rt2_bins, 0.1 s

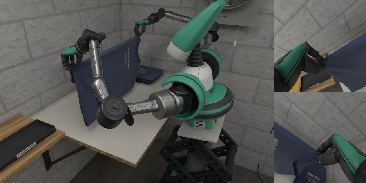R 565 -378 1198, 29 2 -96, 95 7 29, 0, tips 16 38 124, 22 52 126, 5 51 125, -12 47 121, -28 85 110. L 572 266 1180, 24 -4 -97, -97 0 -24, 0, tips 15 -36 125, 21 -51 126, 6 -51 125, -13 -47 122, -28 -48 109. Base. Camera -142 978 1563, 41 -78 -47, -88 -47 1

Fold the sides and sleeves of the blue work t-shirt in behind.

0 137 127 135 129 124 127 255 128 128 128 128 128 128 128 128 128 128 128 128 128 128 128 137 127 135 128 122 128 255 128 128 128 128 128 128 128 128 128 128 128 128 128 128 128 128 128 128
